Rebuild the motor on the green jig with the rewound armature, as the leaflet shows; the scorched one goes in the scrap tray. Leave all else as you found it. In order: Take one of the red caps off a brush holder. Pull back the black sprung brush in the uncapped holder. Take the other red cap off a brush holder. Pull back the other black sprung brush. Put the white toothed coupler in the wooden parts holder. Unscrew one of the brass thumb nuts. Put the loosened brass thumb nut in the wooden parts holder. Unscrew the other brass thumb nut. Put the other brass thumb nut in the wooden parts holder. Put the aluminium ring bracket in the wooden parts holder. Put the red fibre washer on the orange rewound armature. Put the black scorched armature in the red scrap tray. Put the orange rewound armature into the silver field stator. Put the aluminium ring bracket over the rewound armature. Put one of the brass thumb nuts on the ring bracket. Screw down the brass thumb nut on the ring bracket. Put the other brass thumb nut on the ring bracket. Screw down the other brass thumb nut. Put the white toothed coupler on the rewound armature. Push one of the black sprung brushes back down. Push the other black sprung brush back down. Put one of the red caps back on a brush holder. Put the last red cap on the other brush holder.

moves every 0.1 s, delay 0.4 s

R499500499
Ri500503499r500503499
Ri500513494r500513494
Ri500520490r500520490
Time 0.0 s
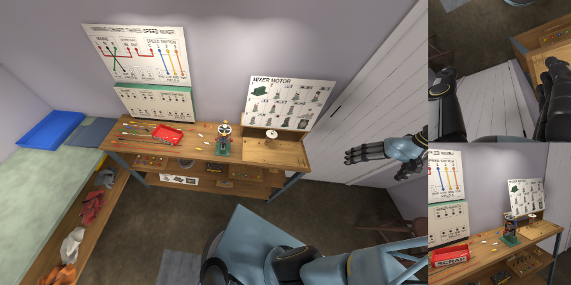C554 R673638321500600500414500551152t500408676i530590678m500590678r470590678e604508247

Ri500527483r500527483
Ri500521485r500521485
Ri500513490r500513490
Ri500507494r500507494
hold
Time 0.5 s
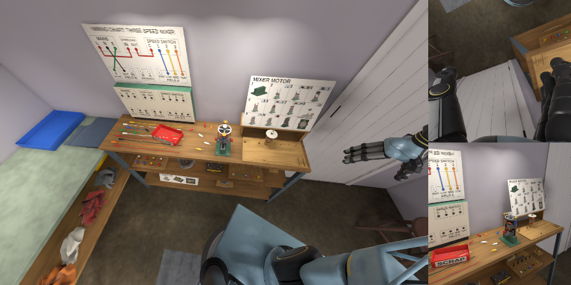C554 R673638321500600500414500551152t500408676i530602673m500590678r470602673e604508248

hold
R493501503501498500500t500504500m500497500
R483502509502495501500t500507500m500493500
R469502517502492501500t500510500m500490500
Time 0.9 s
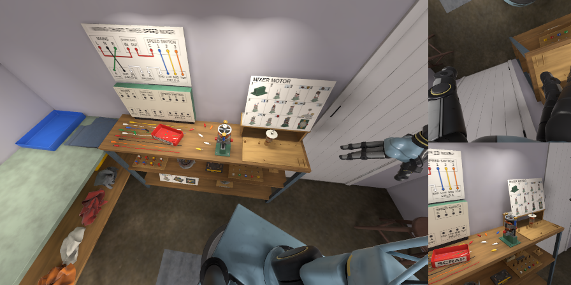C554 R673638321500600500414500551152t500407676i530624658m500590678r470624658e604508248

R456503524503490501500t500510499m500490499
R448504527504489502500t500509499m500490499
R445504526504489502500t500508500m500490500
R445503522504487502500t500507500m500490500
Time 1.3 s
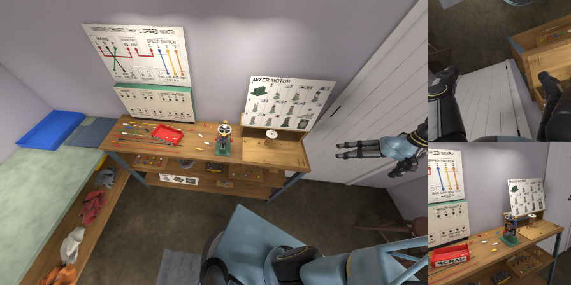C554 R669639324499600502411499546148t500413676i530625657m500584679r470625657e603508248

R445503519506483503500t500507500m500490500
R445503516507480504500t500507500m500489500
R444504514506480504500t500507500m500489500
R442504514506482504500t500508500m500489500
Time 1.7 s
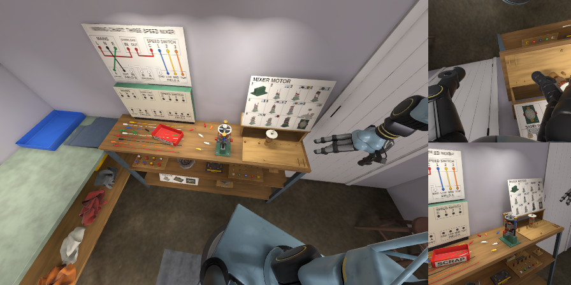C554 R647640335497600506405495531124t500424676i530625657m500571678r470625657e597506249

R440504515506483503500t500508500m500489500
R441504514506483503500t500509499m500489497
R441504514506483504500t500509500m500488492
R440504515506483504500t500509500m500489488
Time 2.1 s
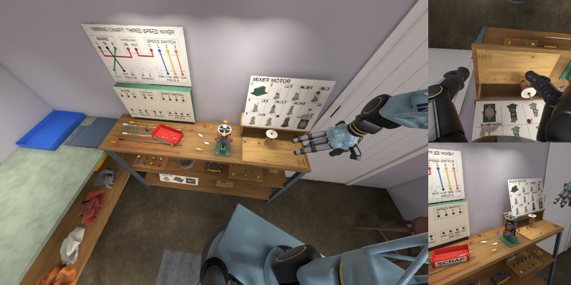C554 R622642343490599512401490503103t500432676i530625657m500558678r470625657e590504248

R440504515505483503500t500509500m500490486
R440503515505484503500t500509499m500491490
R440504515506484504500t500510495m500490495
R444505514507481504500t500511490m500491499
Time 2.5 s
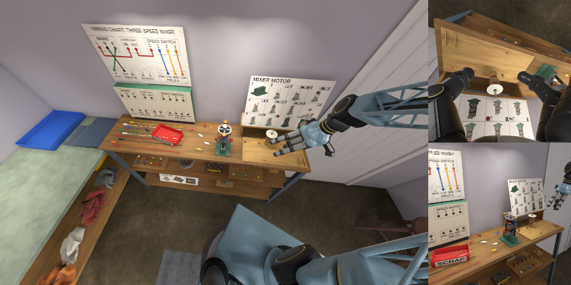C554 R597643349483597516404487477078t500441676i530625657m500542672r470625657e586503248

R450506514508477505500t500511486m500494500
R456512515508474505500t500510486
R462519517508474505500t500509491
R468524517508474505500t500508496e550532545
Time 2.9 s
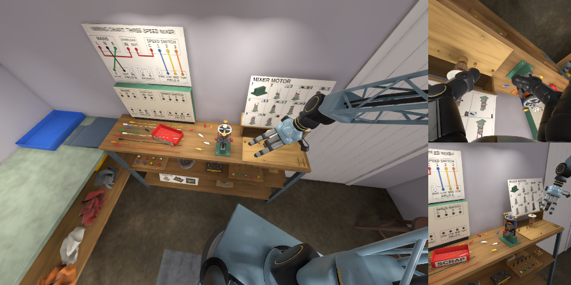C554 R571645356475595518413486453053t500453673i530625657m500530661r470625657e586504252

R475525516509475505500t500506500e549536544
R481526515509475505500t500494504m500499499e547539543
R485525515508475505500t500503501e546543542
R485525517508476504500
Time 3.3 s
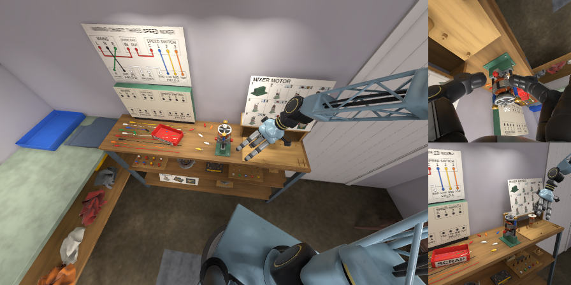C554 R553651362463592516437488423036t500467658i530625657m500525661r470625657e599510263

R484528520506482503500
R483531523504489502500t500503499
R486526520502494501500e510534536
R491516513502497500500e511527523
